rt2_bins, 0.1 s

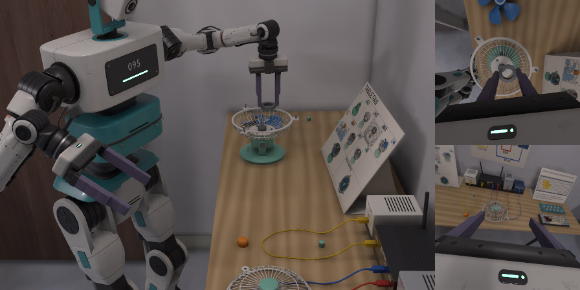R 432 -326 325, 77 31 -55, 42 -90 9, 128. L 285 498 206, 0 1 -100, 80 61 0, 49. Base. Camera 1150 -987 917, -53 72 -45, 82 57 -5

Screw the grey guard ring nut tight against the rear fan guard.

0 128 128 128 128 128 128 0 125 124 125 128 128 128 179 128 128 128
